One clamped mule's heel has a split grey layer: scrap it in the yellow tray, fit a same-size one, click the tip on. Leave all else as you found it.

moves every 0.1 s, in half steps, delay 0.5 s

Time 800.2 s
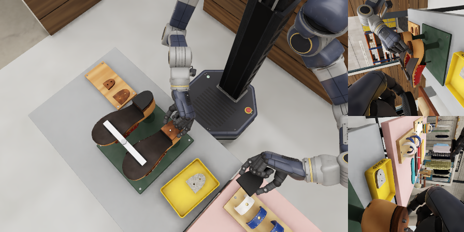C570 R501695312446565447571501429034t515514624i515581626m506545563r490543556l478542550e501705417 L556672267434554448561500421033t515486624i515422625m507455562r490457556l478458551e645680321

R497454506m500500506r500498507l501498506 L429506563500494498500e483506492
R494438513m500500506r500499504l501499503 L422506568502496498500e480500483
R480436540m500499505r500500504l500500502 L420506570502496500500e471500476
R464448568498498500500r500500502l500500502 L417508571502494500500e464498471
R451464588498496500500r500500502 L417508571502494498500
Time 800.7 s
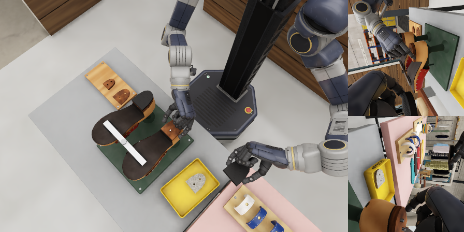C570 R501693313446565447571501429044t515507624i515588626m506544566r490542558l478541552e501705416 L546673275436556448563500422033t515486624i515422625m507455562r490457556l478458551e644681321

R446480597498494502500m500500501r500500502 L419506572
R446486599l500500502 L419506572500496498500
R446488599500496502500r500499501 L422510568502494498500
R446488597500494502500 L431520559
R448490596498496500500 L445532549500496500500
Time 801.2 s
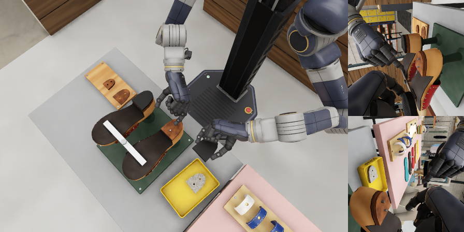C570 R496679323446564445571500430047t515504624i515590626m506544574r490541564l478540557e496702414 L524675293439558445567500426033t515486624i515422625m507455562r490457556l478458551e637682315

R456490585498496500500l501500500 L468542530500498500500
R464490568 L488544514
R475494547 L499536504e510516516
R486496530 L502524500
R492498515500500500500 L502512500
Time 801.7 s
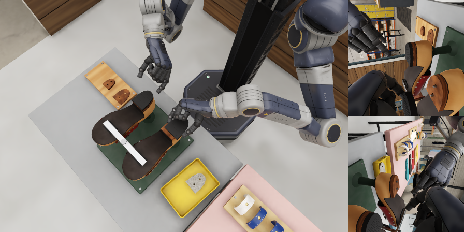C570 R481675349448562441575500434047t515504624i515590626m506544574r490540566l478539559e497706428 L504680310443560444570500429033t515486624i515422625m507455562r490457556l478458551e618682306

hold
hold
hold
hold
hold
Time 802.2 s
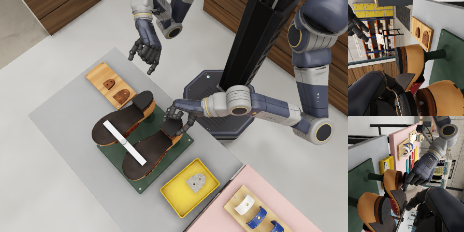C570 R474673363449562440576499435047t515504624i515590626m506544574r490540566l479540559e497707434 L501689313443560444570500429033t515486624i515422625m507455562r490457556l478458551e616687310

R504500501 L502498498
hold
hold
L502500502
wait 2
L502502502500500498500
L501504504
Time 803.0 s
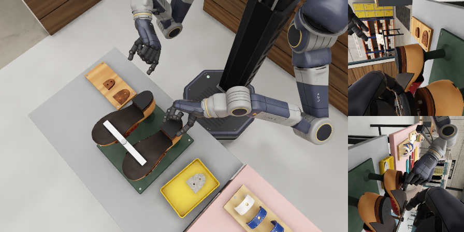C570 R474673363449562440576499435047t515504624i515590626m506544574r490540566l479540559e497707434 L501689312443560444570500429033t515486624i515422625m507455562r490457556l478458551e616687310

L501506504502500498500
L503506505
L504508503
L502508502
L500510500
L500510502
L502510502
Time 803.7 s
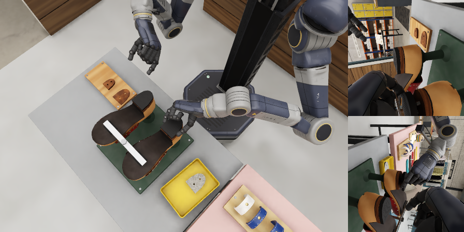C570 R474673363449562440576499435047t515504624i515590626m506544574r490540566l479540559e497707434 L501690313444561444570500429033t515486624i515422625m507455562r490457556l478458551e616687310

L502510502
hold
hold
hold
R500500500 L502504502t501486498i502514498
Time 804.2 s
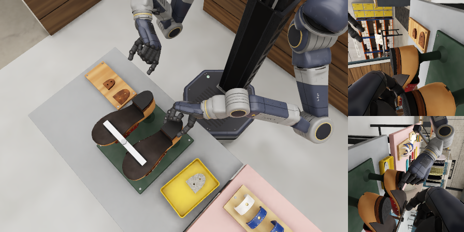C570 R474673363449562440576499435047t515504624i515590626m506544574r490540566l479540559e497707434 L501693313444561444570500429033t514487624i515422625m507455562r490457556l478458551e617689312

L502500502500498500500t501500500i500500501
Lt500501500i500499500
Lt500502500i500498500
Lt500503500i500497500
L502498502t501507500i500493500m500501503r500501502l500501501
L502492502t502508500i501491500m500501506r500504504l500501504
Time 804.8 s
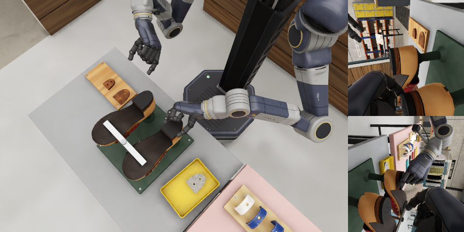C570 R474673363449562440576499435047t515504624i515590626m506544574r490540566l479540559e497707434 L501693313443561444570500429033t512487624i514422625m507455562r490457556l478458551e618689313

L502484502t502505500r500501505l500501503
L502474500i501497500m500500506r500501503l501501505
L506468497498500500500t502500501m500500506r500499504
L522476487r500500504l500500503
L536488477t501499500m499501503l500500502
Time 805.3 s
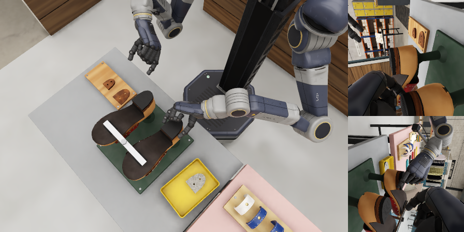C570 R474673363450562440576499435047t515504624i515590626m506544574r490540566l479540559e497707434 L501694313444561444571500430043t512493624i513415626m507455564r490457557l478459552e618690313

L538498475r500500502
L531504478r500500502
L518510488r500501501l501500501
L506514497r500501501
L502514500l500501501
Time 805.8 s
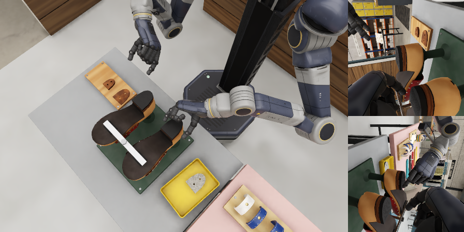C570 R474673363450562440576499435047t515504624i515590626m506544574r490540566l479540559e497707434 L504688311444560443571500430048t515496625i515411626m507456573r490459563l478460558e618687310

L502514500
L502518500
L500522500i503501500
L500526500i504501500
L500530500i505501500l501500500
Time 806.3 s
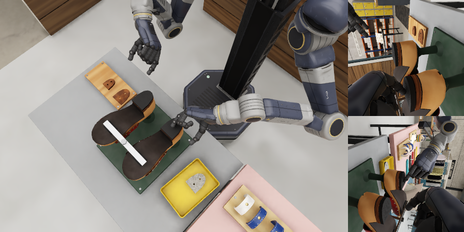C570 R474673363450562440576499435047t515504624i515590626m506544574r490540566l479540559e497707434 L510690307444560443571500430047t515495624i514411626m506457574r490460566l479460559e626687314

L498532502i506502501
L498532502
L498532502i507503502
L498530502
L498520502i508504502
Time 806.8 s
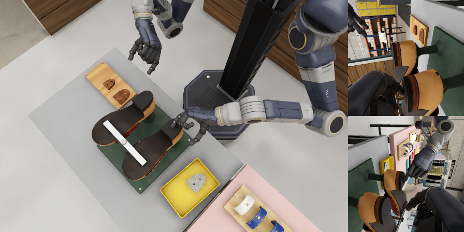C570 R474673363449562440576499435047t515504624i515590626m506544574r490540566l479540559e497707434 L510691306442558443571503430047t515495624i512409624m506457574r490460566l478461560e627689317

L496508501i509504502
L496500501i509505502
L496494501i509504501
L491486509
L482480516
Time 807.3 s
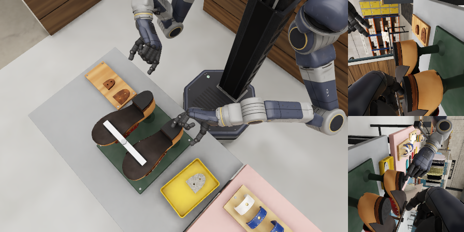C570 R474673363449562440576499435047t515504624i515590626m506544574r490540566l479540559e497707434 L510691306441558444571505430048t515495624i512409625m506457574r490460566l479461560e628690318

L466486528
L457498532i497498500
L468514524i495497499
L486524512i495497499
L499524504
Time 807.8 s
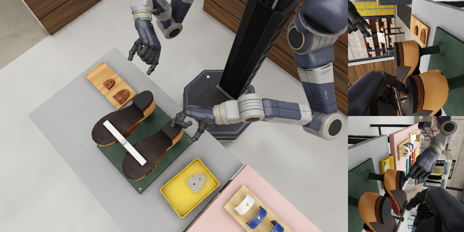C570 R474673362450562440576499435047t515504624i515590626m506544574r490540566l479540559e497707434 L508689307443560444571501430045t515495624i520414626m506457574r490460566l479461560e625688314

L504520503i498499500
L502510502
hold
hold
hold
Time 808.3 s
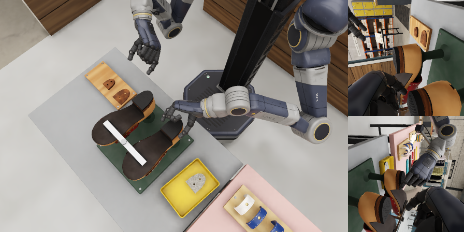C570 R474673363450562440576499435047t515504624i515590626m506544574r490540566l479540559e497707434 L501691312444561443571500430046t515495624i516411625m506457574r490460566l479461560e616689311

L502498500t499495500i500504500
L502498500500502502500i500505500
Lt500494500i500505500
Lt500495500i500505500
Lt500495500i500505500
Li500505500
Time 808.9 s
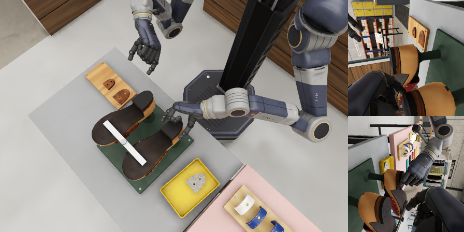C570 R474673363449562440576499435047t515504624i515590626m506544574r490540566l479540559e497707434 L501693312444560443571500430047t515495624i515411625m506457574r490460566l479461560e617690313

Lt500502500i500505500
Li500501500
Lt501495500i501505500l500500499
Lt501488499i501510499m501500497r500500497l500500498
L502500500t501484499i502514498l501500497
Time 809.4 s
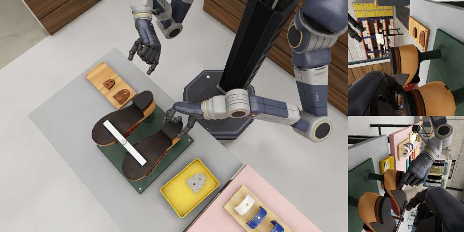C570 R474673363449562440576499435047t515504624i515590626m506544574r490540566l479540559e497707434 L501693312443560444571500429035t515488624i515419625m506457574r490460566l479461560e617690313

Li501514498m500500497r500500497
Lt500484499i501516498m500500497r500500497l501499497
Lt501485498m500500497r500500497
L502498502m500500497r500500497l500500498
L500496500m500500497r500500497l500500498
L500494500
L502492502m500500497r500499498l500499498
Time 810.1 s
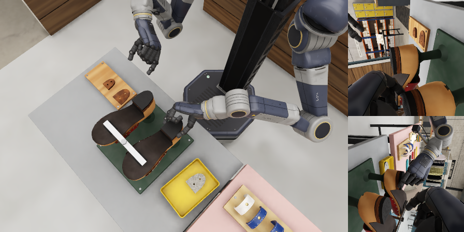C570 R474673363449562440576499435047t515504624i515590626m506544574r490540566l479540559e497707434 L501693312443560444570500429033t515487624i515422625m506457571r490460563l479461557e617690313

hold
hold
Lt499485498m500499498r499499498l500499499
hold
hold
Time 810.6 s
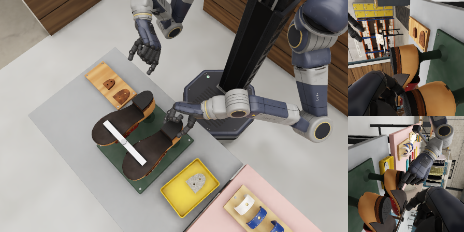C570 R474673363450562440576499435047t515504624i515590626m506544574r490540566l479540559e497707434 L501693312443560444570500429033t516487624i515422626m506457566r490460559l479460553e617690313

L502498502t499492499i500508499r500499500
Lt501500500i499500500m500501501r501500501l500501501
L502498500t500501500i500498500
Lt500503500i500497500
Lt499504500i500497500
Lt499507500i500492500m500500503r499501502l501500502
L502494502i500492500m500500506r500502503l500500503
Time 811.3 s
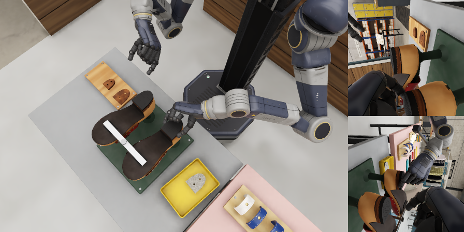C570 R474673363449562440576499435047t515504624i515590626m506544574r490540566l479540559e497707434 L501693312443560444570500429034t516488624i515422626m506456563r490458556l478459551e617690313

R502498502 L502484502500502500500m500500506r500501506l500501503
R505490505 L502470502t499501500m500500506l500500502
R509482509 L502456502m500500505l500500502
R512470514 L510442501r500500502e492464469
R516462516 L524434499r500500502l500500502
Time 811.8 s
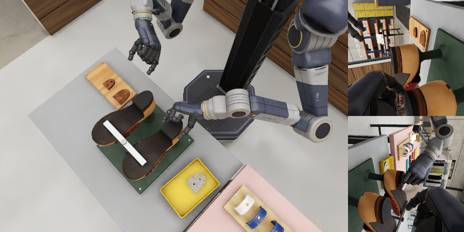C570 R474673363449562440576499435047t515504624i515590626m506544574r490540566l479540559e497707434 L501692312443560444571500429043t516494624i515414626m506457565r490459558l478460553e617690313

R514466514 L549438495
R511478512 L570446492l501501502
R507488507 L574454490l501501502
L568462491r500500501
L555472494
